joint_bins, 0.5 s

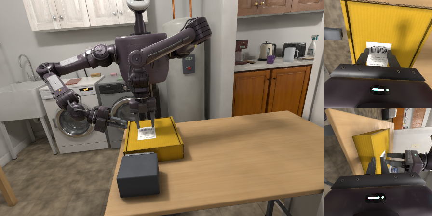R joints 35 79 -64 116 -28 36 -50, 384 -131 83, 5 93 -38, 2 38 93, 14. L joints 106 7 -110 96 -70 14 -2, 429 -27 87, 0 0 -100, 1 100 0, 54. Torso joints 682. Base. Camera 1169 -1 436, -93 7 -35, 10 99 -8

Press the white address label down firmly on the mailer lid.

128 128 128 128 128 128 128 32 126 127 124 137 134 123 137 125 128 128 128 128
